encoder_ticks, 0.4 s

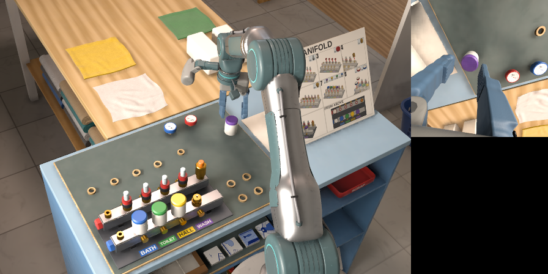R joints 20 45 80 0 55 15, 636 -224 87, 0 1 -100, 59 81 0, 50. Torso joints 214. Base. Camera -330 502 1172, 59 -40 -70, -52 -85 5
2280,2556,2961,2053,2676,2223,50,214,0,0,2048

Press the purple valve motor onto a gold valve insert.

2278,2557,2964,2053,2672,2225,50,214,0,0,2048
